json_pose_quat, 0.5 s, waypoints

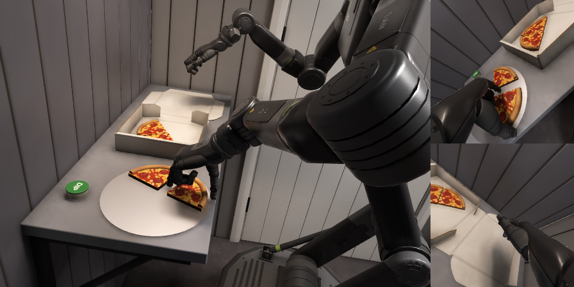R 456 -211 922, 0 0 -100, 98 18 0, 0, tips 65 96 80, 23 80 105, 5 84 111, -13 78 106, -32 69 91. L 321 269 821, 2 0 -100, -100 0 -2, 60, tips 15 4 124, 15 -98 125, 6 -43 74, -10 -40 66, -21 -39 60. Base. Camera 161 826 1248, 19 -86 -47, -96 -27 12
{"right": {"position": [0.456, -0.211, 0.922], "rotation": [0.001, 0.638, 0.770, -0.001], "gripper": 0.000, "thumb": [0.065, 0.096, 0.080], "index": [0.023, 0.080, 0.105], "middle": [0.005, 0.084, 0.111], "ring": [-0.013, 0.078, 0.106], "little": [-0.032, 0.069, 0.091]}, "left": {"position": [0.321, 0.269, 0.821], "rotation": [0.006, -0.708, 0.706, -0.005], "gripper": 0.060, "thumb": [0.015, 0.004, 0.124], "index": [0.015, -0.098, 0.125], "middle": [0.006, -0.043, 0.074], "ring": [-0.010, -0.040, 0.066], "little": [-0.021, -0.039, 0.060]}, "base": [0.000, 0.000, 0.000]}

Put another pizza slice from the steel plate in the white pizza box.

{"right": {"position": [0.456, -0.211, 0.923], "thumb": [0.064, 0.096, 0.079], "index": [0.023, 0.081, 0.105], "little": [-0.032, 0.069, 0.092]}, "left": {"position": [0.321, 0.269, 0.815], "rotation": [0.006, -0.708, 0.706, -0.007], "gripper": 0.035, "thumb": [0.015, -0.006, 0.125], "index": [0.015, -0.086, 0.126], "middle": [0.006, -0.043, 0.072], "ring": [-0.010, -0.040, 0.064], "little": [-0.021, -0.039, 0.058]}}
